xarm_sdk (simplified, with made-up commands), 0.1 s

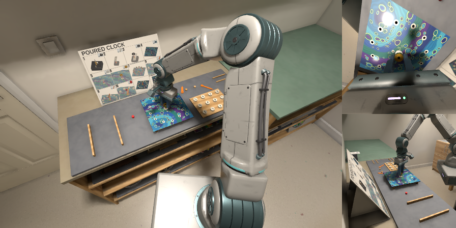R 514 221 82, 0 0 -100, 53 85 0, 24. Base. Camera -3 156 696, 59 4 -80, 7 -100 0
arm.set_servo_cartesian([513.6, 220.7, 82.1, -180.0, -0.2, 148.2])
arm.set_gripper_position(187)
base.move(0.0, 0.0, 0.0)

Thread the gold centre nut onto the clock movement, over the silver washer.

arm.set_servo_cartesian([513.6, 220.9, 71.9, -180.2, 0.0, 148.2])
arm.set_gripper_position(121)
